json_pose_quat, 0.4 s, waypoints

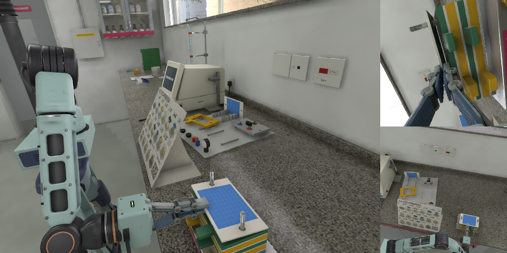R 386 -511 124, 99 2 -11, -11 0 -99, 2. Base. Camera 268 -865 498, 27 87 -41, 95 -32 -7
{"arm": {"position": [0.386, -0.511, 0.124], "rotation": [0.477, -0.530, 0.524, -0.466], "gripper": 0.002}, "base": [0.000, 0.000, 0.000]}

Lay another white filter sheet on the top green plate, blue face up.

{"arm": {"position": [0.364, -0.507, 0.138], "rotation": [0.472, -0.544, 0.525, -0.453], "gripper": 0.014}}
